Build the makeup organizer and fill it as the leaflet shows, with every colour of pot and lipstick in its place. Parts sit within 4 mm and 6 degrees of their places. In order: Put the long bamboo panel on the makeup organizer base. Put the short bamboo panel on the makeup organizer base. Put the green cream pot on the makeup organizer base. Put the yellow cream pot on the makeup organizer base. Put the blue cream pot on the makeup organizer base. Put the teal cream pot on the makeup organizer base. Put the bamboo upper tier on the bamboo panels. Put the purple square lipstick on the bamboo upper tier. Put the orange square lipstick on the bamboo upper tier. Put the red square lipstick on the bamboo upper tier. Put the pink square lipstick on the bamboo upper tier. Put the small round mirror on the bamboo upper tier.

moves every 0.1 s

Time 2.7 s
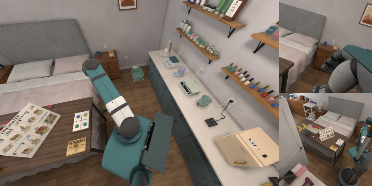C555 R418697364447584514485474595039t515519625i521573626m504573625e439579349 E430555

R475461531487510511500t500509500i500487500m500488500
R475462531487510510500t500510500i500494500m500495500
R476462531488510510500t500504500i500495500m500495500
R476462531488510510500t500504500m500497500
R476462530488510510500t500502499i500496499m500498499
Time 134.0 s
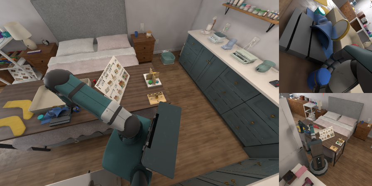C555 R351696347503599512404500527038t515519624i521573626m504573625e420569318 E430555

Ri499493499
hold
hold
hold
R500491500
R500481500
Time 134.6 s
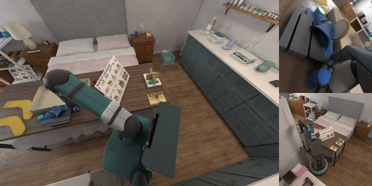C555 R351695347503599512404500527038t515519625i521573626m504573625e420568317 E430555

R500471500
R502466500
R505458500
R510452499500501500500
R522452499500502500500
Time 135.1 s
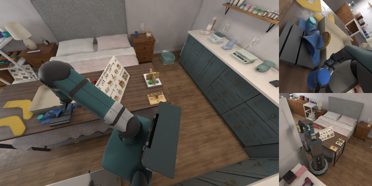C555 R353676347503599512404499527038t515519625i521573626m504573625e430555313 E430555

R533456498500503499500
R540461498499503499500
R544465497500504499500
R546467498500504500500
R546467498500505500500
